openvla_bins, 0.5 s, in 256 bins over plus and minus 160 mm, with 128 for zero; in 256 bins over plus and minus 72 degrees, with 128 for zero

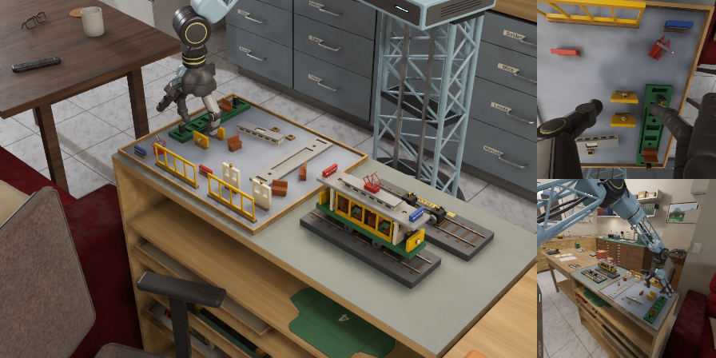R -187 -151 2001, 1 81 59, -72 -40 56, 79, tips 0 -53 176, 30 122 160, 0 50 178, -30 123 159. Camera 1957, -2 -82 -57

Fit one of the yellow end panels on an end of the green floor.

130 134 131 128 128 128 131 128 129 128 128 130 126 128 127 128 128 128 128
